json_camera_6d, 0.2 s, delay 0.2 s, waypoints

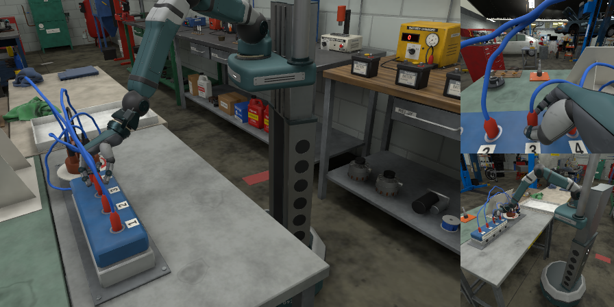R -345 70 898, 14 96 -22, -99 12 -11, 15, tips 15 26 124, 15 67 126, 6 43 74. Base. Camera 1414, -5 -89 -45
{"arm": {"position": [-0.345, 0.070, 0.898], "rotation": [0.083, -0.238, -0.968, -0.986, 0.120, -0.114], "gripper": 0.015, "thumb": [0.015, 0.026, 0.124], "index": [0.015, 0.067, 0.126], "middle": [0.006, 0.043, 0.074]}, "base": [0.000, 0.000, 0.000]}

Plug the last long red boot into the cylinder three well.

{"arm": {"position": [-0.345, 0.070, 0.898], "rotation": [0.084, -0.237, -0.968, -0.986, 0.122, -0.116], "gripper": 0.008, "thumb": [0.015, 0.030, 0.124], "index": [0.015, 0.061, 0.126], "middle": [0.006, 0.044, 0.073]}, "base": [0.000, 0.000, 0.000]}
